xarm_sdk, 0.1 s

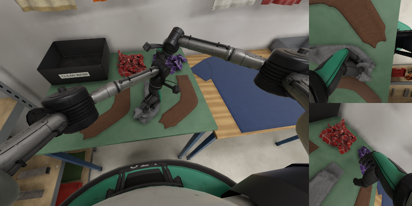R 616 -129 987, 0 -1 -100, 100 8 0, 55, tips 15 12 124, 21 82 125, 4 82 125, -13 82 121, -27 84 110. L 397 -18 898, -44 69 -57, -31 48 82, 0, tips 16 -40 125, 22 -54 126, 6 -52 126, -12 -47 121, -28 -49 109. Base. Head -9 54. Camera 81 -11 1423, 56 -9 -83, -15 -99 0
right.set_servo_cartesian([616.2, -129.0, 986.9, 179.9, 0.5, 94.6])
right.set_gripper_position(491)
right.move_thumb(14.8, 11.7, 124.3)
right.move_index(20.9, 81.8, 125.0)
right.move_middle(4.1, 82.4, 124.8)
right.move_ring(-12.8, 82.0, 121.4)
right.move_little(-27.4, 84.3, 109.6)
left.set_servo_cartesian([397.2, -17.8, 898.4, 124.8, 0.4, -147.5])
left.set_gripper_position(0)
left.move_thumb(15.7, -39.9, 125.1)
left.move_index(22.0, -53.8, 126.3)
left.move_middle(6.2, -52.3, 125.9)
left.move_ring(-12.3, -46.7, 121.5)
left.move_little(-27.7, -49.0, 109.4)
base.move(0.0, 0.0, 0.0)
head.move(-8.6, 54.4)

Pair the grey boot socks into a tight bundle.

right.set_servo_cartesian([616.1, -129.0, 986.8, 179.9, 0.5, 94.6])
right.set_gripper_position(494)
right.move_thumb(14.8, 11.3, 124.4)
right.move_index(21.1, 82.2, 125.2)
right.move_middle(4.0, 82.2, 125.3)
right.move_little(-27.3, 84.3, 109.6)
left.set_servo_cartesian([397.3, -18.1, 898.8, 125.1, 0.1, -147.0])
left.move_thumb(17.7, -58.9, 116.1)
left.move_index(20.0, -46.8, 122.3)
left.move_middle(4.2, -54.3, 123.9)
left.move_ring(-13.3, -58.7, 122.5)
left.move_little(-29.7, -58.0, 110.4)
base.move(-0.1, -0.1, 0.0)
